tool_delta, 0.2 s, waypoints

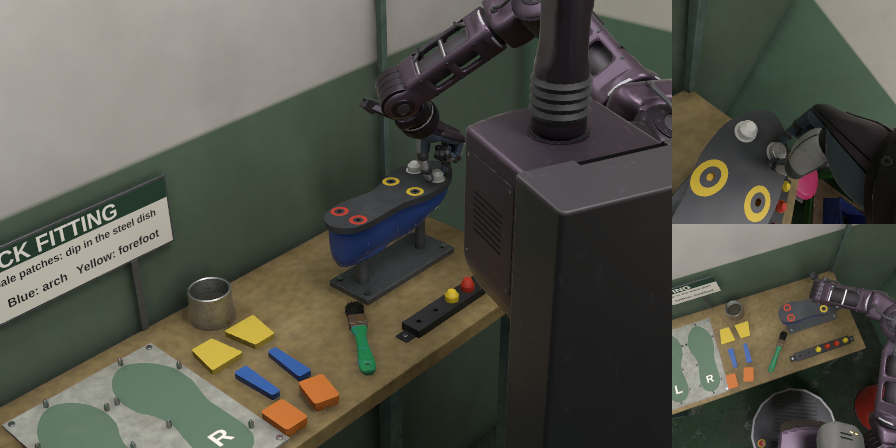R 129 798 1522, 0 100 0, 74 0 67, 12, tips 12 22 104, 13 56 105, 6 38 53, -8 34 48, -18 34 43. Base. Camera 959, -2 50 86, 100 5 0

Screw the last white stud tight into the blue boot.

R500500500500500472505t501497500i500503500m500500500r500500500l500500500 B500500500
